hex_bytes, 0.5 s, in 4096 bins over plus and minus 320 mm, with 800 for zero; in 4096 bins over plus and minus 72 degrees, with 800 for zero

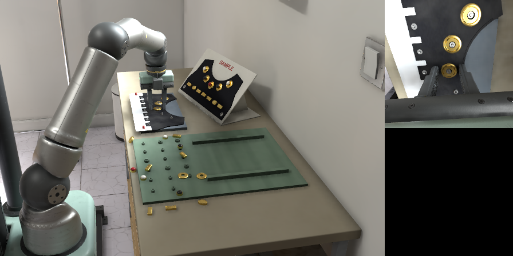R -120 643 1429, 0 100 0, 98 0 19, 34. Camera 671, 0 45 89, 100 0 0

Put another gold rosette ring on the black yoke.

7728067028027FF889AFD
